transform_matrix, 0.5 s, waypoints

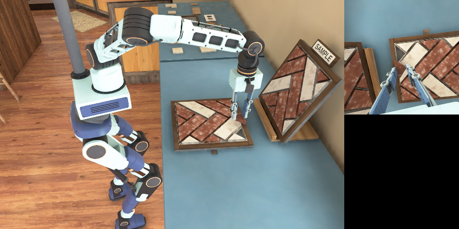R 462 -376 945, 0 1 -100, -99 13 0, 31. Base. Camera -28 -1061 1609, 24 74 -63, 94 -33 -3
matrix: -0.134 -0.991 0.001 0.462 -0.991 0.134 0.009 -0.376 -0.009 0.000 -1.000 0.945; gripper: 0.031
base: 0.000 0.000 0.000

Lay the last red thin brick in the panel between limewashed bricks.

matrix: -0.279 -0.960 -0.001 0.449 -0.960 0.279 0.001 -0.415 0.000 0.001 -1.000 0.932; gripper: 0.021
